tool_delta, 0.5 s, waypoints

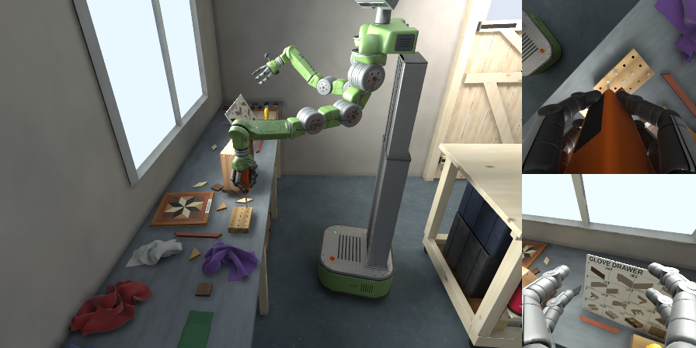R -43 468 1947, -84 52 -15, -18 -1 98, 100, tips 18 -58 147, 18 58 147, -18 58 146, -18 -58 147. L -103 724 1124, 1 100 -2, -78 0 -63, 17, tips 19 16 145, 18 -17 145, -18 -19 146, -18 18 145. Base. Camera 1729, -2 51 86, 100 5 0

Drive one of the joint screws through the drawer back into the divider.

R500500499500500500501t500500500i500500500m500500500r500500500 L502499507500500500485t498472484i502545466m502548464r502452464 B500500500
